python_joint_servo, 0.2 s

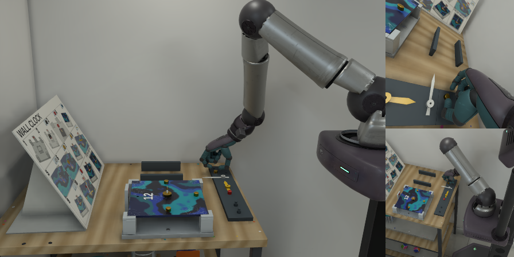R joints 30 59 -33 112 -58 -47 45, 373 -341 862, 0 0 -100, 94 -35 0, 11, tips 18 29 106, 18 66 108, 6 43 74, -10 40 66, -21 39 60. Torso joints 775. Base. Camera 599 789 1352, -12 -95 -28, -99 11 4
arm.servo_j([0.517, 1.030, -0.572, 1.950, -1.019, -0.814, 0.779])
arm.gripper.move(0.011)
arm.move_thumb(0.018, 0.029, 0.106)
arm.move_index(0.018, 0.066, 0.108)
arm.move_middle(0.006, 0.043, 0.074)
arm.move_ring(-0.010, 0.040, 0.066)
arm.move_little(-0.021, 0.039, 0.060)
torso.move(0.775)
base.move(0.000, 0.000, 0.000)

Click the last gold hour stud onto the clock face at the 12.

arm.servo_j([0.522, 1.063, -0.562, 1.940, -0.987, -0.822, 0.756])
arm.move_thumb(0.018, 0.028, 0.107)
arm.move_ring(-0.010, 0.040, 0.065)
